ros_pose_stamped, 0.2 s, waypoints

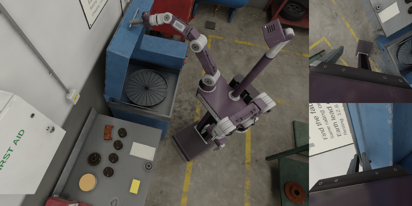R 421 -721 1679, 71 -63 -32, -22 22 -95, 12. L 388 191 1487, 0 0 -100, 0 -100 0, 110. Camera 843 255 2526, -25 -38 -89, -86 51 3
right_pose: {position: {x: 0.4214, y: -0.7215, z: 1.6786}, orientation: {x: -0.326, y: 0.743, z: -0.531, w: 0.245}}
right_gripper: {position: 0.0120}
left_pose: {position: {x: 0.3878, y: 0.1915, z: 1.4868}, orientation: {x: 1.000, y: 0.000, z: 0.000, w: 0.002}}
left_gripper: {position: 0.1100}

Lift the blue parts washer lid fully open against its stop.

right_pose: {position: {x: 0.4374, y: -0.7451, z: 1.6947}, orientation: {x: -0.303, y: 0.720, z: -0.575, w: 0.243}}
right_gripper: {position: 0.0000}
left_pose: {position: {x: 0.3882, y: 0.1890, z: 1.4872}, orientation: {x: 1.000, y: 0.000, z: 0.000, w: 0.000}}
